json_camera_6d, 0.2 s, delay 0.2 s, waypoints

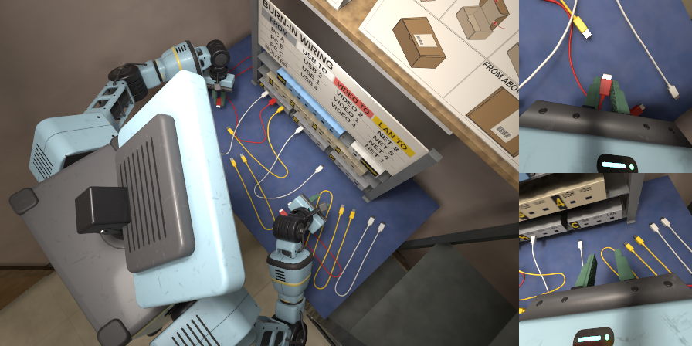R 202 95 1037, 58 -29 77, 66 72 -22, 33. L -158 -281 1243, -8 60 80, -98 -19 5, 19. Base. Camera 1166, 0 -28 -96
{"right": {"position": [0.202, 0.095, 1.037], "rotation": [0.487, -0.633, -0.602, 0.657, 0.720, -0.225], "gripper": 0.033}, "left": {"position": [-0.158, -0.281, 1.243], "rotation": [-0.184, 0.778, -0.601, -0.980, -0.193, 0.049], "gripper": 0.019}, "base": [0.000, 0.000, 0.000]}

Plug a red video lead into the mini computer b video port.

{"right": {"position": [0.202, 0.095, 1.038], "rotation": [0.490, -0.628, -0.604, 0.649, 0.726, -0.228], "gripper": 0.033}, "left": {"position": [-0.095, -0.241, 1.220], "rotation": [0.330, 0.728, -0.601, -0.935, 0.341, -0.099], "gripper": 0.000}, "base": [0.000, 0.000, 0.000]}
